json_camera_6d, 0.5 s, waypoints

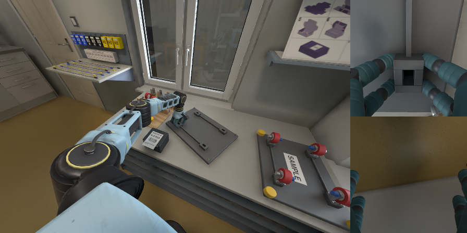R 327 674 276, 0 75 66, 57 -54 62, 112, tips 19 -66 131, 19 66 131, -19 66 131, -19 -66 131. L 25 54 842, 0 76 65, -78 41 -47, 27, tips 19 22 130, 19 -22 130, -19 -22 130, -19 22 131. Base. Head 44 41. Camera 1290, 0 -76 -65
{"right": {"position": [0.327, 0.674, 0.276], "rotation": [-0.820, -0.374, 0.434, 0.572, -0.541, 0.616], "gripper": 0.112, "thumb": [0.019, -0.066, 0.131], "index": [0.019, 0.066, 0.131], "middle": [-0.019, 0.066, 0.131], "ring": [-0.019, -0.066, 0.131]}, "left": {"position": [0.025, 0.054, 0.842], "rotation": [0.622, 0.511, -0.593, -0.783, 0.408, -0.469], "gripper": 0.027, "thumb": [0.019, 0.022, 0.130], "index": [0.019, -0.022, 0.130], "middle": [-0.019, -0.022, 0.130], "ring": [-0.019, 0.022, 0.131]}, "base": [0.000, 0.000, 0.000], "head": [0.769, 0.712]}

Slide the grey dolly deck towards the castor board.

{"right": {"position": [0.327, 0.674, 0.276], "rotation": [-0.820, -0.373, 0.434, 0.572, -0.542, 0.616], "gripper": 0.112, "thumb": [0.019, -0.066, 0.131], "index": [0.019, 0.066, 0.131], "middle": [-0.019, 0.066, 0.131], "ring": [-0.019, -0.066, 0.131]}, "left": {"position": [0.024, 0.051, 0.840], "rotation": [0.625, 0.510, -0.591, -0.781, 0.409, -0.472], "gripper": 0.051, "thumb": [0.019, 0.034, 0.131], "index": [0.019, -0.034, 0.131], "middle": [-0.019, -0.034, 0.131], "ring": [-0.019, 0.034, 0.131]}, "base": [0.000, 0.000, 0.000], "head": [0.766, 0.714]}
